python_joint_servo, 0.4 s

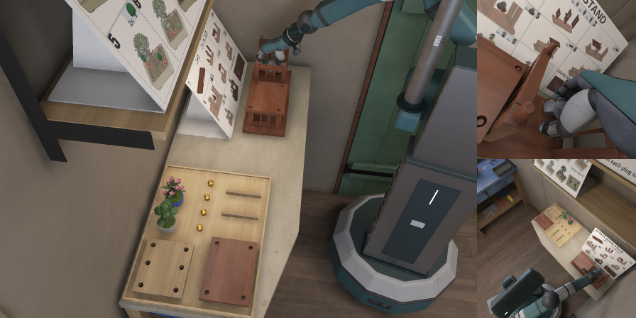R joints -90 43 88 12 0, 43 665 975, 0 0 -100, 0 100 0, 46, tips 16 15 125, 21 75 125, 5 75 125. Torso joints 684. Base. Camera -1187 290 2010, 59 24 -77, 38 -93 0
arm.servo_j([-1.574, 0.754, 1.533, 0.213, 0.007])
arm.gripper.move(0.046)
arm.move_thumb(0.016, 0.015, 0.125)
arm.move_index(0.021, 0.075, 0.125)
arm.move_middle(0.005, 0.075, 0.125)
torso.move(0.684)
base.move(0.000, 0.000, 0.000)

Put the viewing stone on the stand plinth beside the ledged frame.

arm.servo_j([-1.572, 0.860, 1.539, 0.097, 0.005])
arm.gripper.move(0.031)
arm.move_thumb(0.015, 0.026, 0.123)
arm.move_index(0.021, 0.068, 0.124)
arm.move_middle(0.004, 0.071, 0.125)
